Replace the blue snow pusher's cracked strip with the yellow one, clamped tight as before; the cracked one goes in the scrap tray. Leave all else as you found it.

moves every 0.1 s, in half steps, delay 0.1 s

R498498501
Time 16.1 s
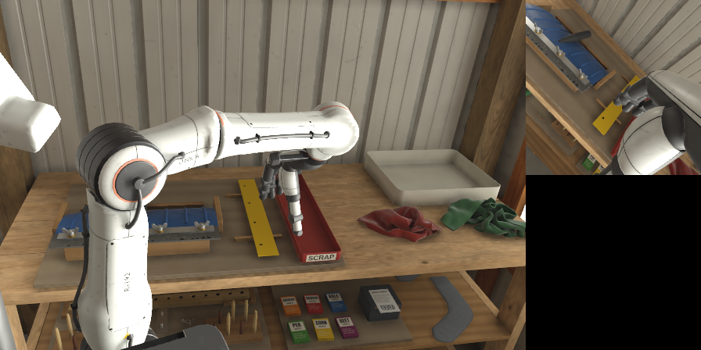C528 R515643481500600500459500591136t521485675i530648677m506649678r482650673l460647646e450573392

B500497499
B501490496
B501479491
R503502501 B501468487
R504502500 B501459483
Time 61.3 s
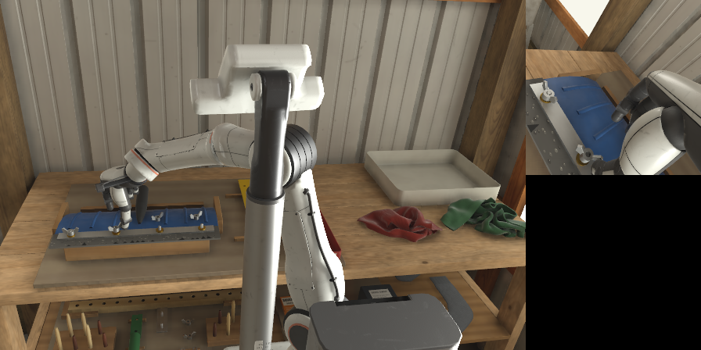C528 R402682528490599511438485577047t522519676i521613678m509562605r486557594l469556584e510589439

hold
hold
R505496489t500503496i500495491
R506498477500498500500t500508487i500492486
R501516467495492495500t502511479i502489481
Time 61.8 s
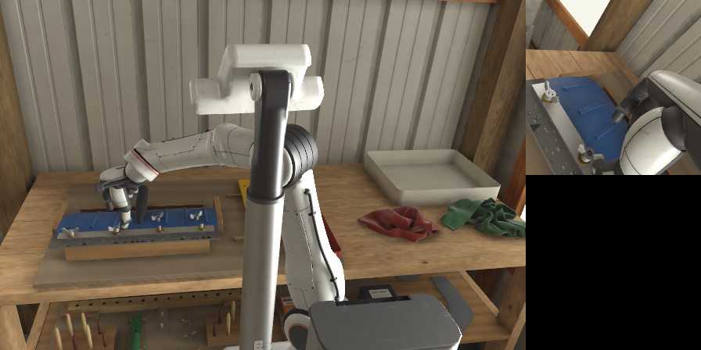C528 R402682527490599511438485577042t522522674i521608673m509562605r486557594l469556584e511588438

R495536464490488491500t500505488i502490487
R498536475491492494500t501503492i502490494
R506524487t501507496i501492498
R511514490t501507498i500498500
R509510490t500502499i500498499m500500499r500500499l501500499
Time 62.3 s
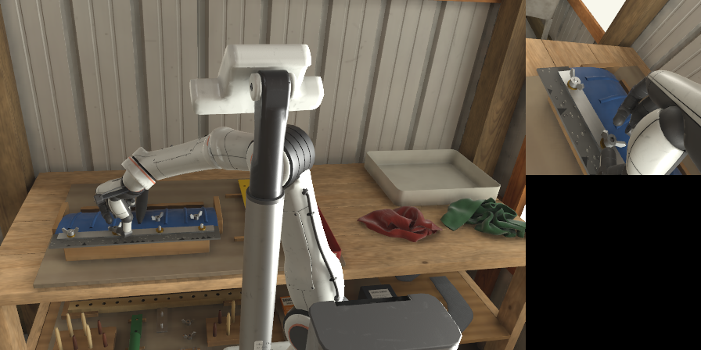C528 R402690520494600506432492573022t523534655i524593657m509562605r486557594l469556584e509589439

R506504493t500497499i500499500m499500500r499500500l501500500
R505502497t500502499i500498500r500500501
Rt501506499m500500501r500500501l500500501
hold
Rt500501499i500498499r500500499
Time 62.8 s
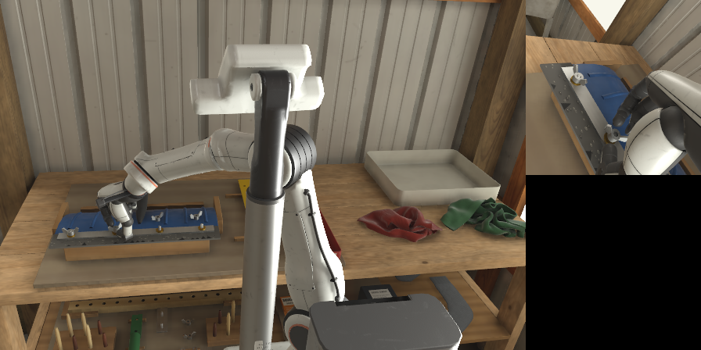C528 R403691519494600506433492573016t524540654i524592657m509561605r486557594l470556585e510589438

Rt500501499i501496498m500500497r500500497l500500497
Rt500503500i500495500m500501500r500500499l501500500
Rt500504501i500496501m500500501r500500501
Rt500504501i500496501
Rt500503500i500495500m500500501l500500501
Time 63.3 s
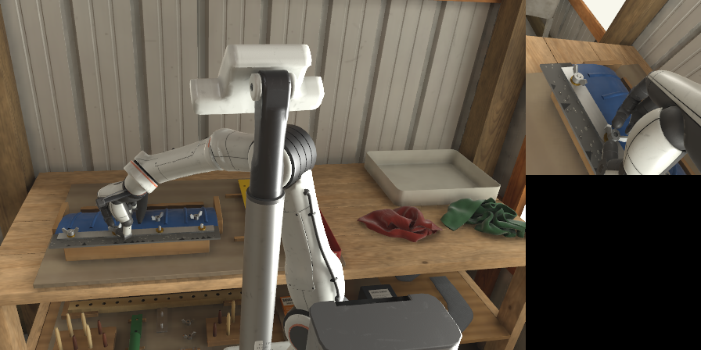C528 R403691519494600506433492573011t524543654i525588657m509561605r486557593l470555584e510589438

Rt500503500i501495500
Rt500503500i501495500
Rt500504500i501495500
Rt500499500i500499500
Rt500501499i500498498m500500499r500500499l500500499
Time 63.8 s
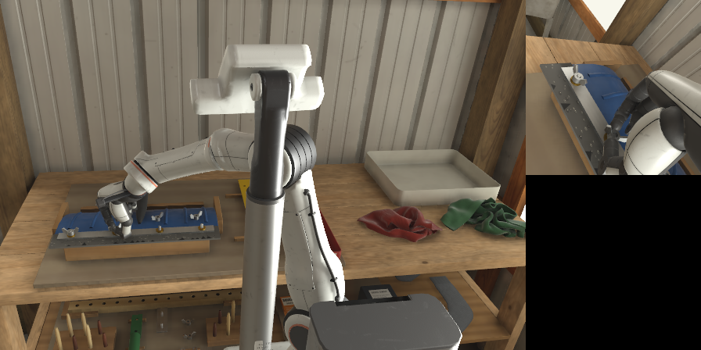C528 R403691519494600506433492573004t524547655i526582658m509561606r486557594l470555585e510589438

Rt501503498i501496497m500499495r500500496l501500496
hold
R502496499t501505499i501496499m500500495r500500496l501501496
R502490499i500496499m500500495r500500496l501501496
R502480499r500500496
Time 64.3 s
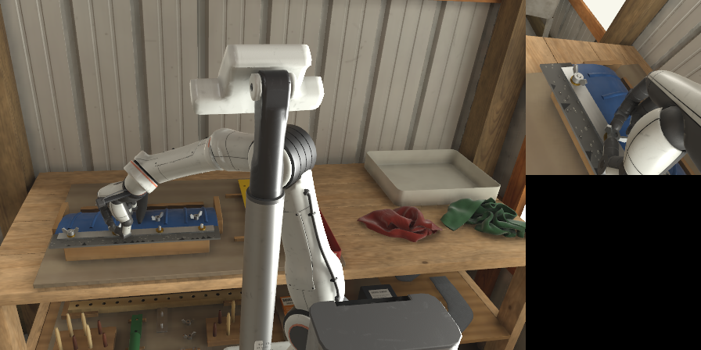C528 R403691519494600506433492573003t525547654i526581657m509561600r486557589l470556580e510589438

R502470499i500495498m500500496r500501496l500501497
R502472499t500504498m500500496r500501496l500501497
Rm500500496r500501496l500501497
Rm500501496r499501496l500501497
Rl500501497
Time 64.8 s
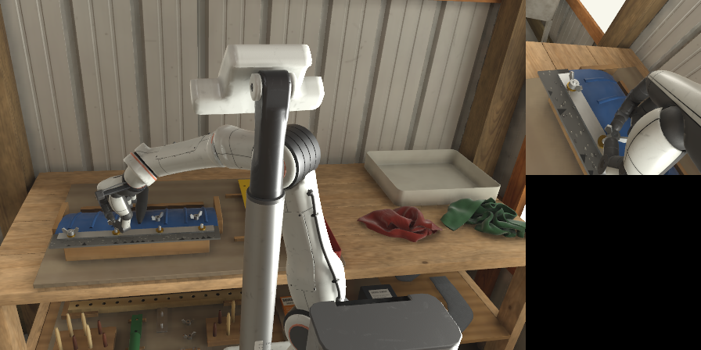C528 R403686519494600506433492573003t524547654i526581657m509561592r486558582l470558574e512588437

Rm500502498r499502498l500501498
R500496516498500499500
R500496548496502499500m500502498r500502499l500501499
R500500570493504496500
R498504576491506495500
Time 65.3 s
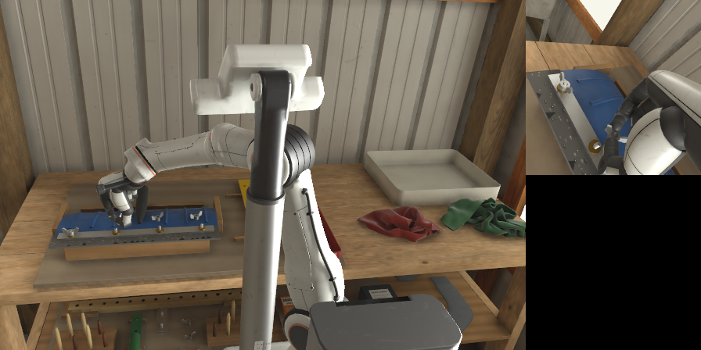C528 R403686528496600502434495575004t524547654i526581657m509564589r486560580l469560572e507590442

R498518562494504498500
R501544535
R503550513
R503534503
R502512499t500502499i500498499
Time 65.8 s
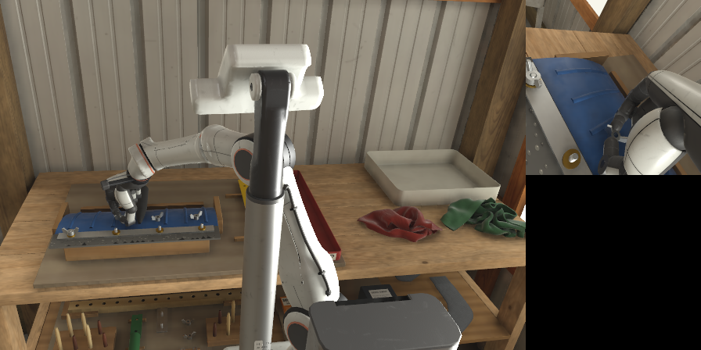C528 R402695537497600499435499576004t524547654i526581657m509564589r486560580l469560572e502595450

Rt500501500i500499500
Rt500499500i500501500
Rt500498500i500502500
Rt500497500i500502500
Rt500496500i499503500
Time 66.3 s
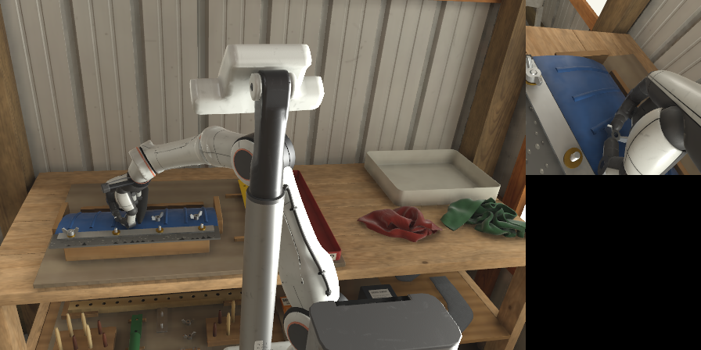C528 R402695537497600500435498576007t524546654i526583657m509564589r486560580l469560572e502595450

Rt500492502i499510500m500498506r500499502l501498504
Rt500492502i499511499m500497510r500497509l500498504
Rt500492502i499507500m500497511l501497508
Rt500494501i500501500m500500509r500499504l500499505
Ri500498500m500501506r500500503l500500504
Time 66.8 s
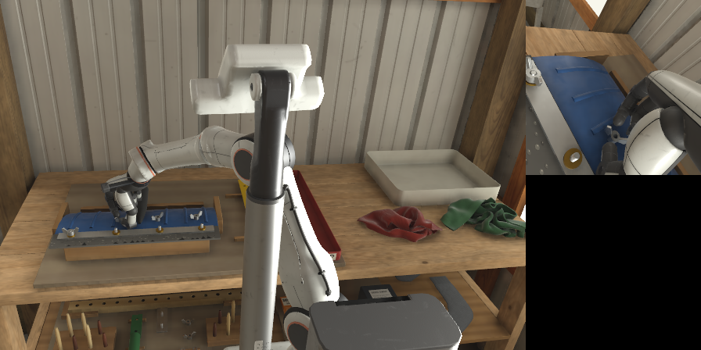C528 R402695537497600500435498576018t524538654i524593657m509561601r486557588l469556580e502595450

Rm500501504r500500503l501500502
Rt500498501l501500502
Rt500499501r500500503l501500502
Rr500500503l500500502
R502494499t500500501
R502480499l500499501
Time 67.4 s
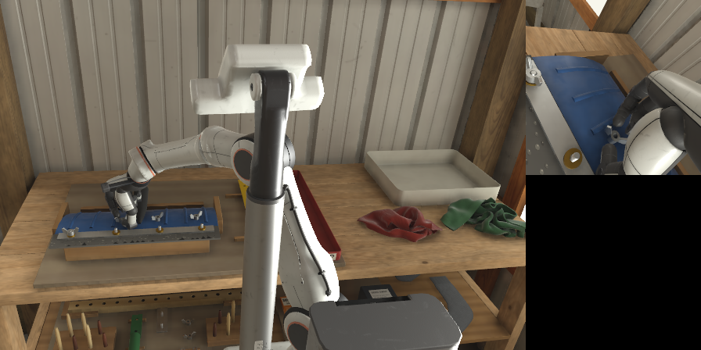C528 R402695537497600500435498576019t524537655i524592657m509562605r486557593l469557583e502595450

R494454492505502503500t499493500i499507500l501499501
R480422482514504508500t495490509i498512505
R459418466518504511500t496488517i497516516
R438438454514502508500t499487519i498515520
R421466448507500504500t502493512
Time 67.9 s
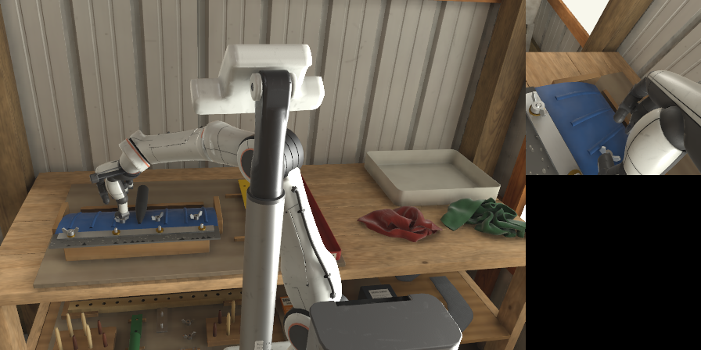C528 R393679531490599510437486577043t520522672i521611673m509562605r486557594l470556584e504592443

R414486444t501498505
R412494441
R413494439t502500500
R432494453
R471496478t500499500
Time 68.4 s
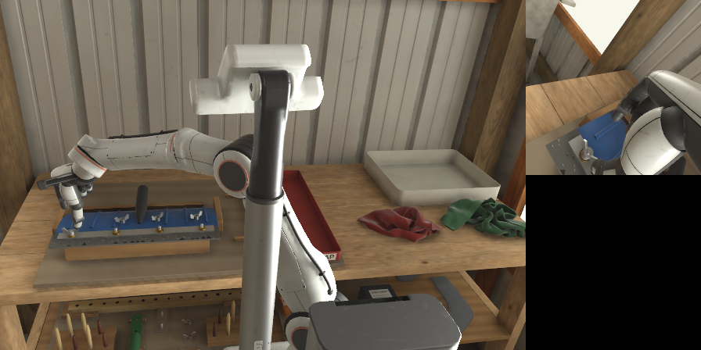C528 R370677516491599511437486577047t523520677i521614678m509562605r486557594l470556584e492597441

Rt498500500
hold
hold
hold
hold
R504500501
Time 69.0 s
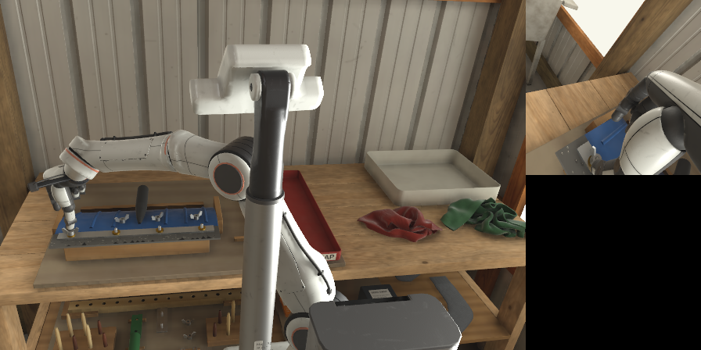C528 R370677516490599511437485576047t522520677i521614678m509562605r486557594l470556584e492597441

hold
hold
hold
R501510498
R503524497
R505528497
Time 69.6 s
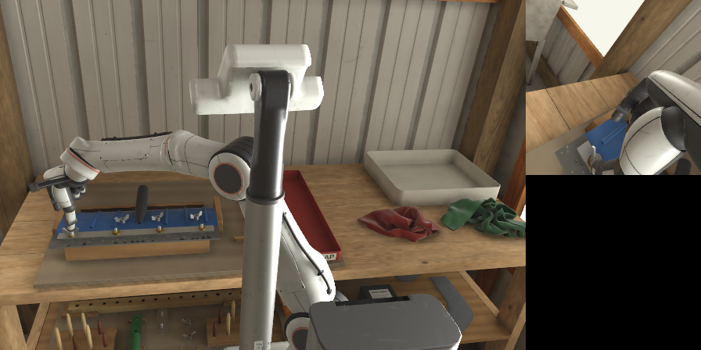C528 R370678516490599511437485576047t522520677i521614678m509562605r486557594l470556584e492597442

R508522502
R514510516
R519502528
R511496542
R495496548
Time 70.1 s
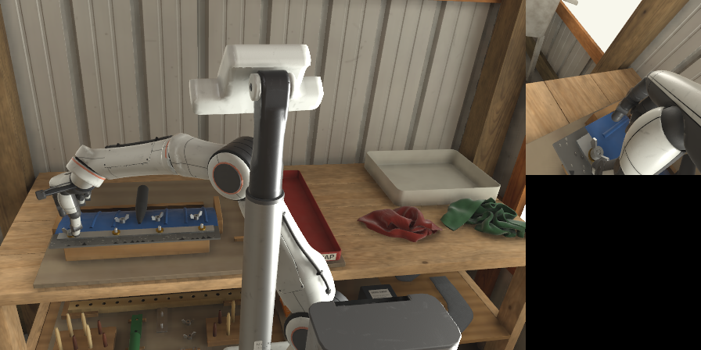C528 R372683519490599511437485576047t522520677i521614678m509562605r486557594l470556584e492598443

R473498540
R456498524
R453496498t500504500
R458496472
R477494455t502504500
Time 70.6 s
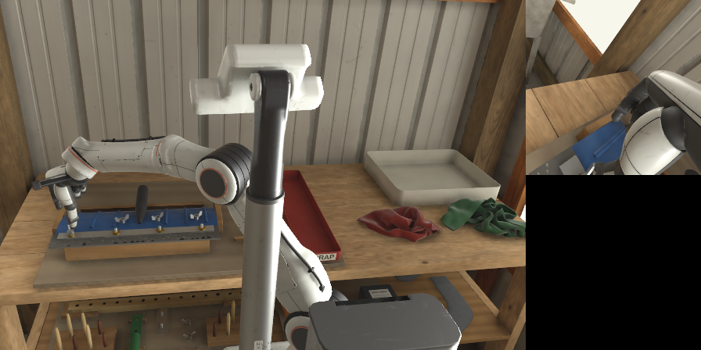C528 R364683527491599510437486576049t519518677i521614678m509562605r486557594l470556584e484605448

R498496444t504502500
R527498451
R546500467t504496500
R555500496t501495500
R550498522t499495500
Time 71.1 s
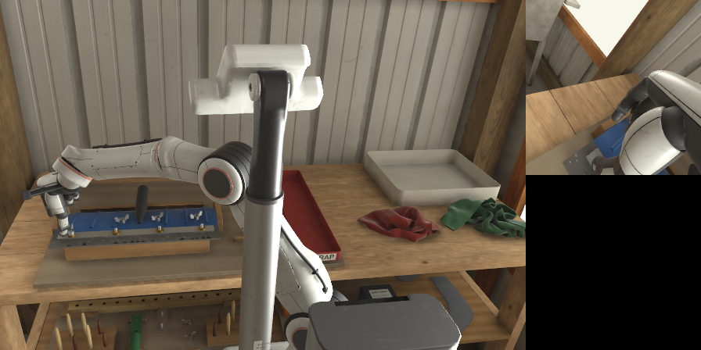C528 R367683516490599511437485576043t524523676i521614678m509562605r486557594l470556584e490599442

R530498541t497495500
R507498552t496497500
R481498547t496499500
R463496531t496502500
R453496504t498504500
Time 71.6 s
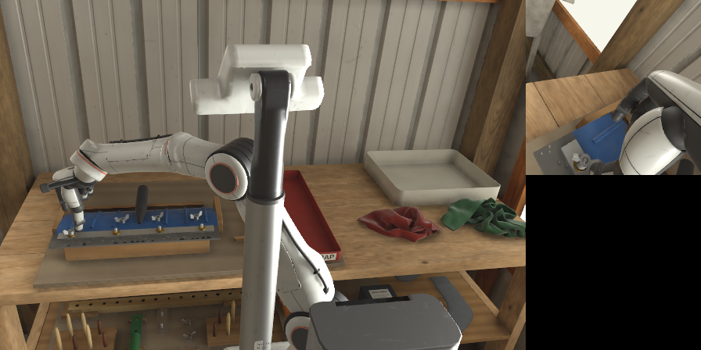C528 R370683526490599510437486576052t522515677i521614678m509562605r486557594l470556584e489601446

R454496479t500506500
R470496459t503506500
R492496446t505505500
R518496447
R540498459t506499501
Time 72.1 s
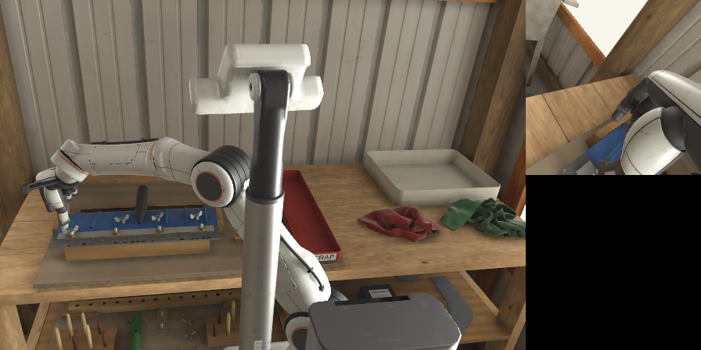C528 R362682520490599511437485576042t519524676i521614678m509562605r486557594l470556584e485602444

R554500485t503496501
R553500512t501495500
R538498537t499495500
R516498550t497496500
R489496549t496498500
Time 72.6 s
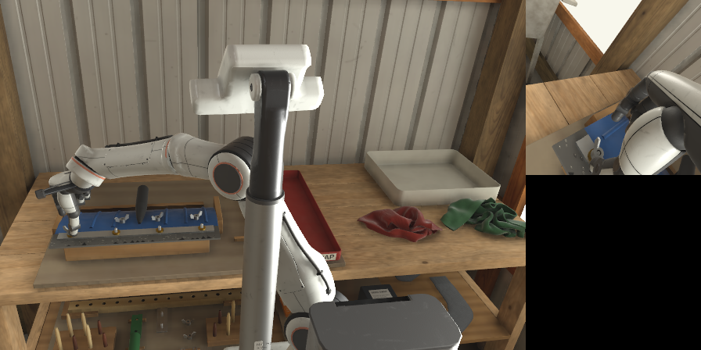C528 R372682520490599511437485576047t526520677i521614678m509562605r486557594l470556584e492598443

R467496537t495501500
R453496514t496503500
R451496489t499505500
R464496464t501506500
R485496448t504505500
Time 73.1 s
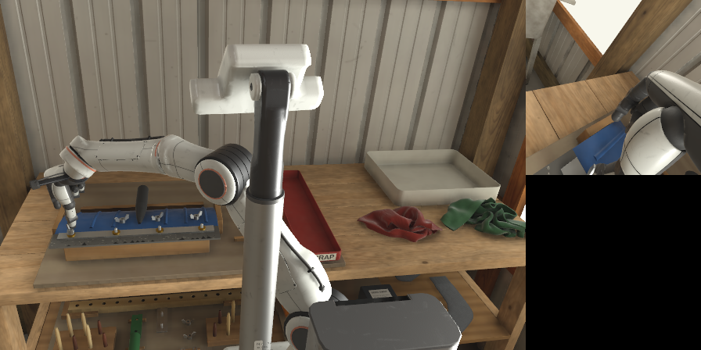C528 R362682526491599510437486576049t517517677i521614678m509562605r486557594l470556584e483605448

R511496445t505503500
R533498455t506500500
R549500478t505496500
R553500504t502495500
R540498529t499494500
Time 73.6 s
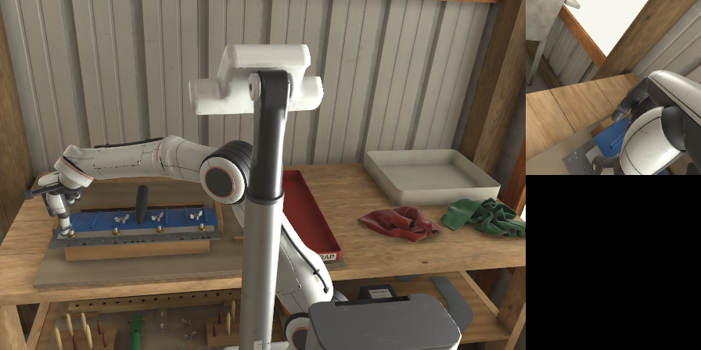C528 R367682516490599511437485576042t524524676i521614678m509562605r486557594l470556584e489599443

R524498542
R510498532t496497500
Rt495500500
Rt498501500
Rt499502500
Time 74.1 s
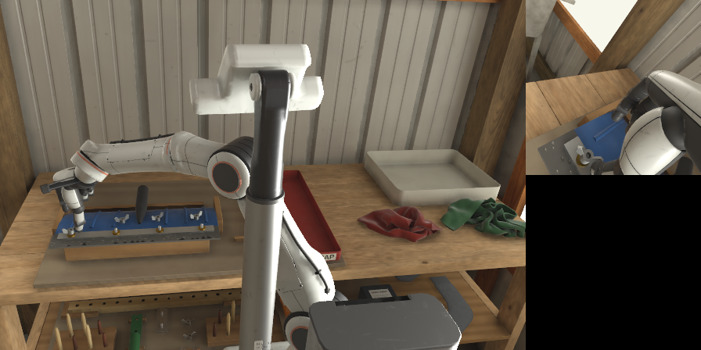C528 R372682523490599511437485576049t522518676i521614678m509562605r486557594l470556584e491599445

hold
hold
hold
R507494489t501503497i500494491
R510496478t500507489i500492486
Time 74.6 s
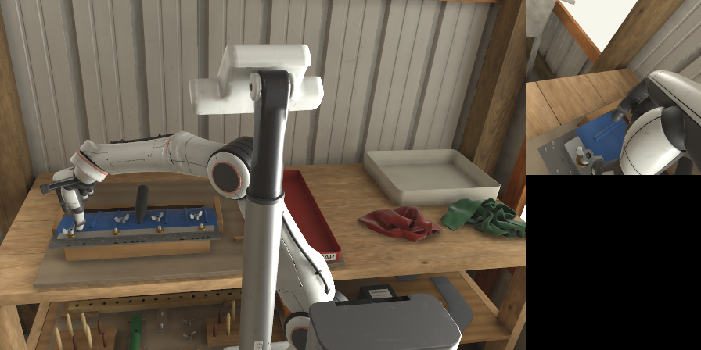C528 R372682523490599511437485576048t521519676i521614678m509562605r486557594l470556584e491599445

R503516466495496495500t502511479i502489480
R496536462490490491500t500506486i502490487
R497538472491492494500t501503491i502490493
R506522487t501506496i501492499
R510514492t502511497
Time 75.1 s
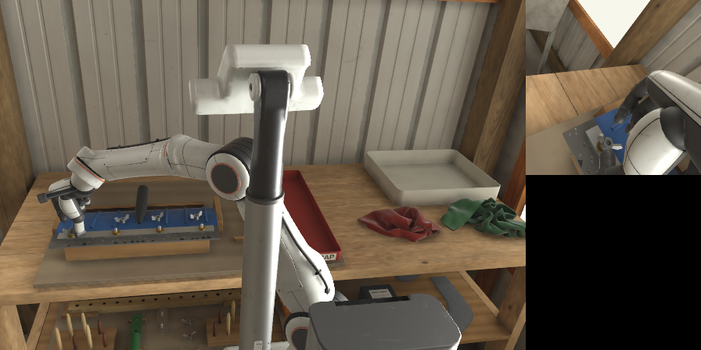C528 R372688516494600506433492574028t523530658i524597656m509562605r486557594l470556584e490599444

R510510492500500500500t500502499i500499499r500500499
R508506494t500497500i500499500r499500500
Rt500500499r499500500
R502498499t501506499r500500501
Rt501507500i501497500
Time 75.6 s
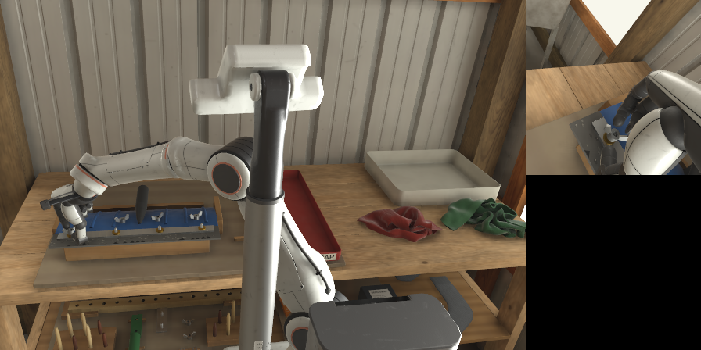C528 R374691514494600506433492574020t524536655i524592657m509562605r485557594l470556584e491598443

Rt501506500i501495500
Rt500503500
Rt500502500i500495500
Rt499502500i500495500
Rt499503500i500495500
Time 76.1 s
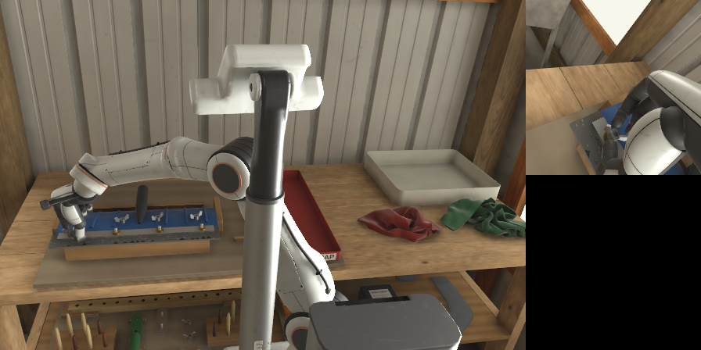C528 R374691514494600505433492574009t525543655i525586657m509562605r486557594l470556584e491598443

Rt500504500i501495500
Rt500504500i500495500
Rt501500500i500499500
Rt500502499i500498498m500500499r500500498l500500499
Rt501504498i501496497m500499495r500500496l501500496
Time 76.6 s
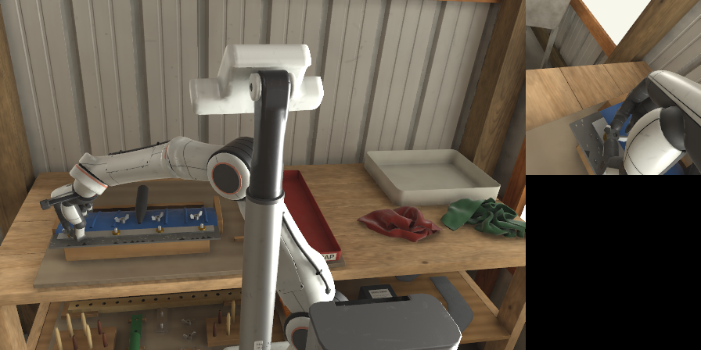C528 R374691514494600505433492574005t524546655i525582657m509562605r486557594l470556584e491598443

Rr500500496
R502496499t501505498i501495498m500500495r500500496l501501496
R502492499m500500495r500500496l501501496
R502484499r500500496
R502474499t500504499m500500496r500501496l500501497
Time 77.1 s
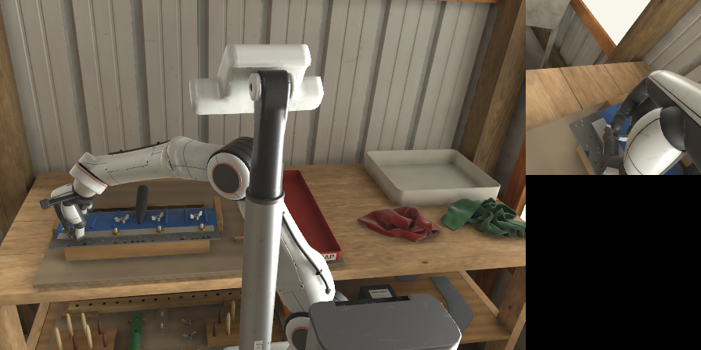C528 R374690514494600505433492574003t525547654i526581656m509561597r486557588l470557578e491598443

R502468499m500500496r500501496l500501497
R502476499
Rm500501496r500501496l500501497
hold
hold
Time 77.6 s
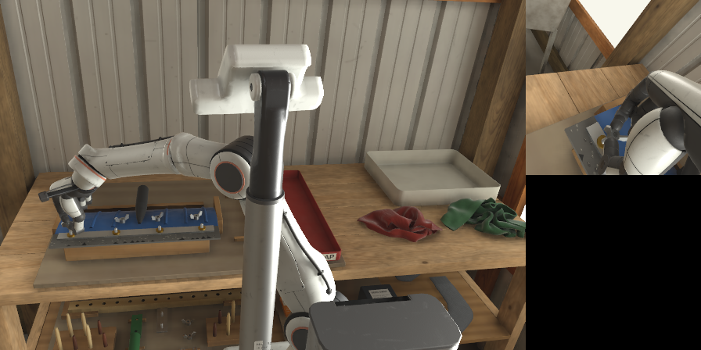C528 R374686514494600505433492574004t524547655i526581656m510562591r486558581l469558573e492597442

R502498532496506499500m500502498r499502498l500501499
R503498565493512496500
R505504580489516495500
R504510571490514497500r500502499
R504532549494510498500
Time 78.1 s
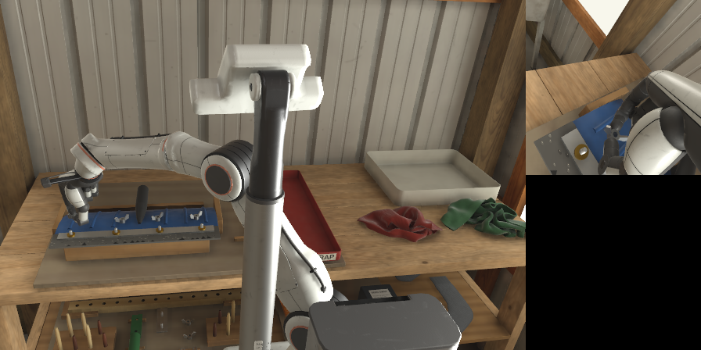C528 R375687529497600499441500581005t524547655i526581656m509564589r486560580l469559572e486604451

R504550524
R504544507
R504520501t500503499i500497499
R502504499t500501500i500499500
Rt500499500i500501500
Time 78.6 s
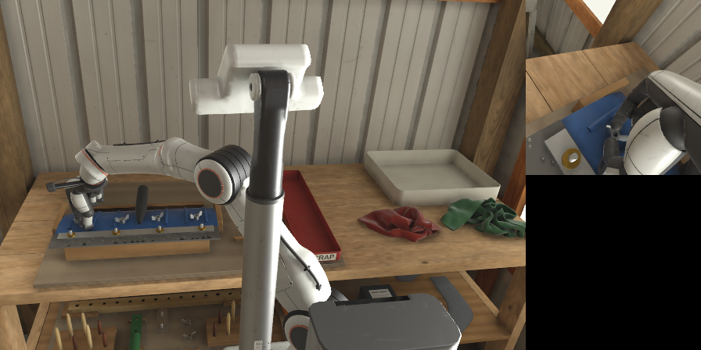C528 R375695532498600498442501582005t524547655i526582657m509564589r486561579l469559572e484607454

Rt500498500
Rt500498500i500502499
Rt500497501i500502500
Rt500493501i499508500m500499503r500499502l500499502
Rt500491502i499508500m500499508l500500504
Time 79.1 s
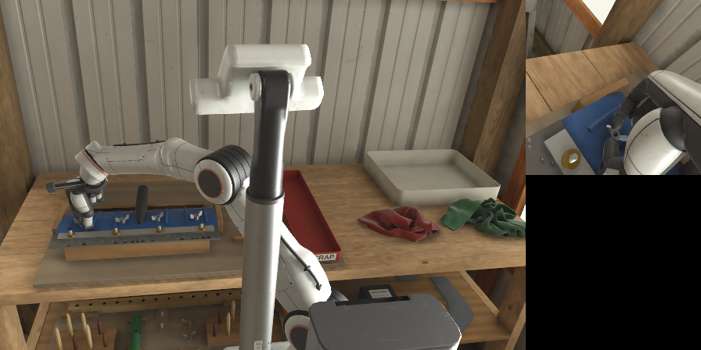C528 R375696532498600498442500582009t524545654i525586657m509564589r486561580l469559573e484607454

Rm500499508r500497508l501497507
Rt500494501m499500509r500498505l501499504
Rt500495501m499499508r500496506l501498507
Rm500499507r500497505l501498504
Rt500497501m500499504l501498504
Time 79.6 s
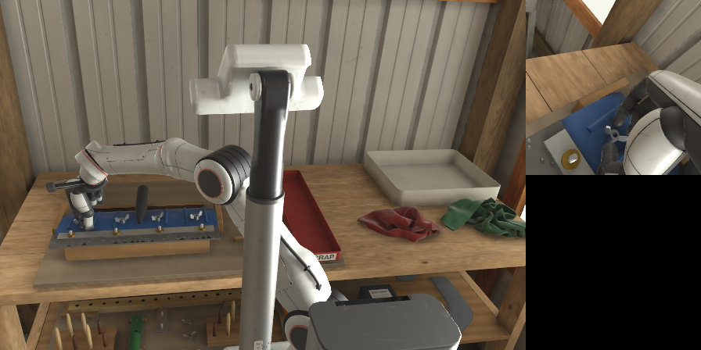C528 R375695532498600498442500582018t524538654i525592656m509562602r486556588l469557581e484607454

Rm500500502r500500503l500500502
Rt500499501l500500502
R503500497r500501502
R503488497i500499500r500501502
R505470497t500497501i500502500
R523440490t500499501
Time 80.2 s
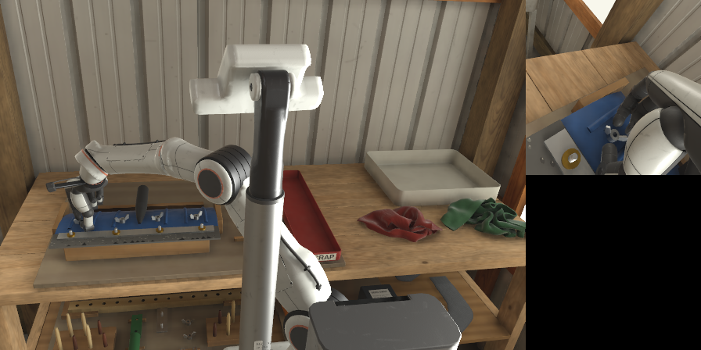C528 R375694532498600498442501582019t524537655i525592657m509562605r486556593l469555585e484607453

R550420482t500502500
R577432481502508501500
R597464487502516501500
R606488489501522498500
R610496490501524498500
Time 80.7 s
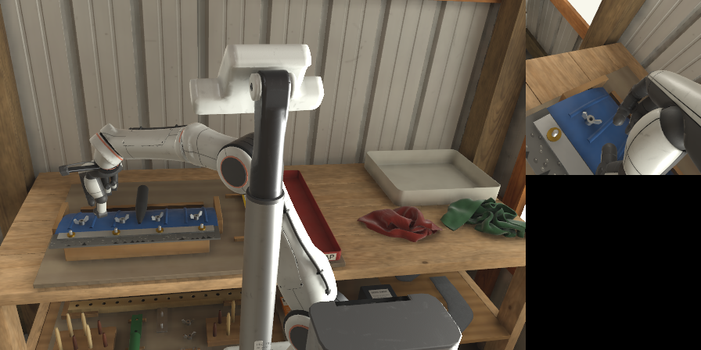C528 R393680529496600500449498586019t524538655i525594657m509562605r486556594l469555585e501593444

R610500490502524499500
R610502490501524496500
R610502492501524496500
R610502492501524496500
R612502491501526496500
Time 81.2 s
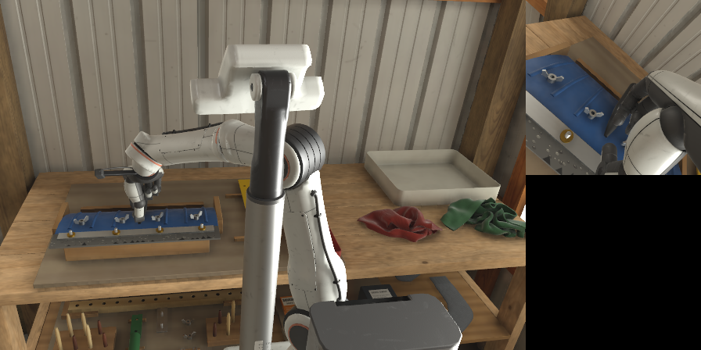C528 R422680527496600502470496595019t524538655i525594657m509562605r486556594l469555585e518586433

R610506492501526496500
R603526494501516496500
R590546495
R553536496501502498500
R519512499
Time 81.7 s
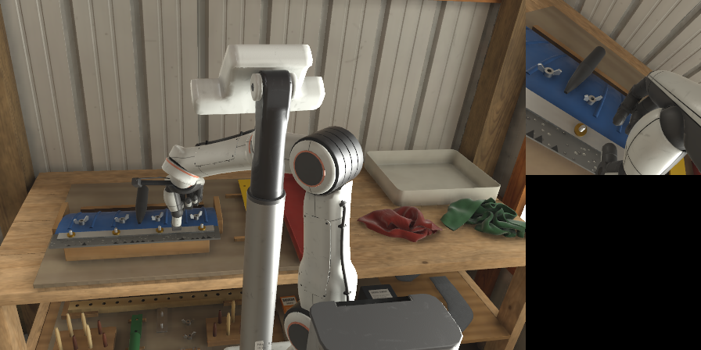C528 R448687525497600504484496599019t524538655i525594657m509562605r486556594l469555585e529584425

hold
hold
R500514500
R499528502501500498500
R502528501
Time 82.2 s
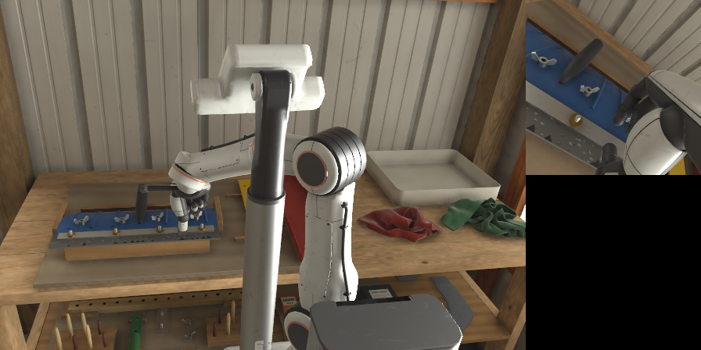C528 R449689526498600504484495599018t524538655i525594657m509562605r486556594l469555585e528584426

R502518501
hold
hold
R502498499t500501500
Rt500505500i500495500
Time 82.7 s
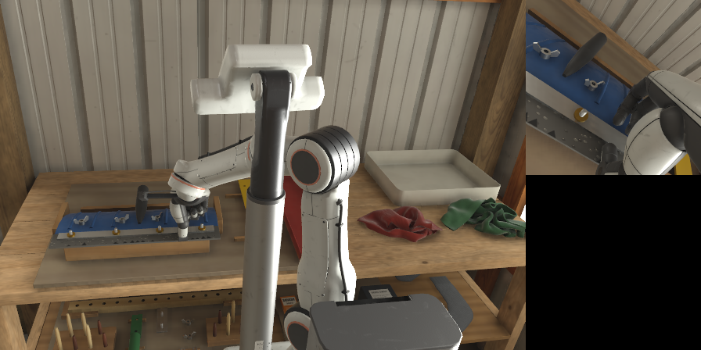C528 R449693526499600504484495599018t524539655i525594657m509562605r486556594l469555585e527584428

hold
Ri500495500
Rt500502500i500495500
Ri500495500
Rt500502500i501495500
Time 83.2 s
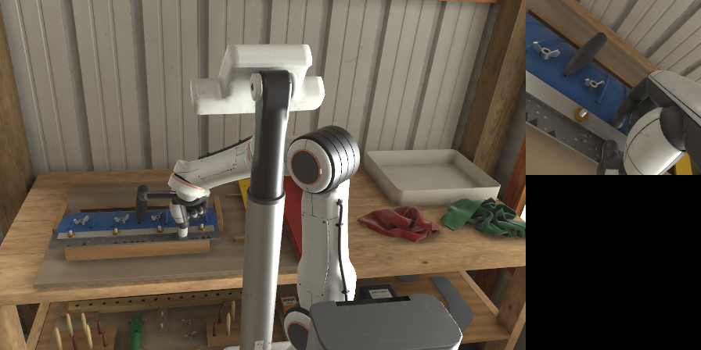C528 R449694526499600504484495599010t524544655i525588657m509562605r486556594l469555585e527584428

Rt500500499i500499500
Rt501503498i501496498m500500499r500501499l501500499
Rm500500497r499501497l501501497
Rt501504499i501494498m500500496r500501496l501501496
Rt500505498i501494497m500500496r500500496
Ri501493497m500500496r500501496l500501497
Rt500506498m500500496l500501497
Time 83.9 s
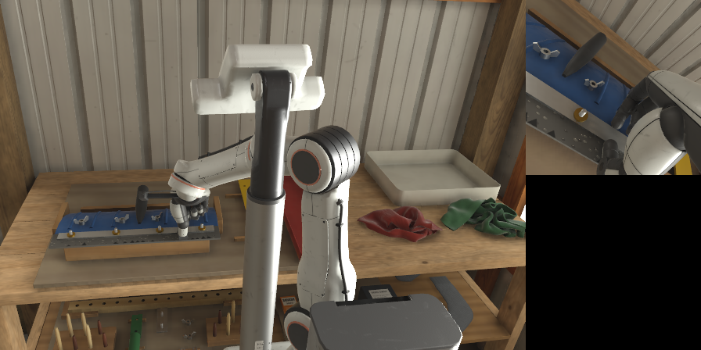C528 R449693526499600504484495599009t524544655i525587657m509562600r486557589l470556581e527584428

R502496499
R501490496501502498500t500507497i501492496m500501497r500501497l500500498
R501482498502502494500t501508497i502491496l500500498
R501474498502500492500
R499468498500500492500t501510496i502489495m500500498r499501498l501501498
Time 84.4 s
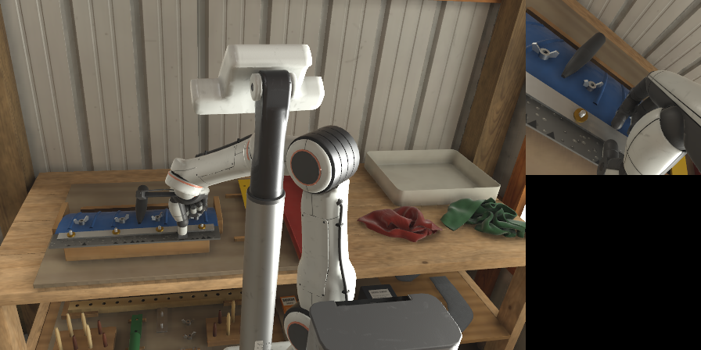C528 R449691526502600505485495599010t525544655i526587658m509563595r486559585l469557577e527584427

R499466498501500490500
R499472496502500492500t501511496i502488494m500500497r499501498l500501498
R500484492501502496500
R503494490t501512495i502487493m500501497r500501498l500500498
R503502495499502502500
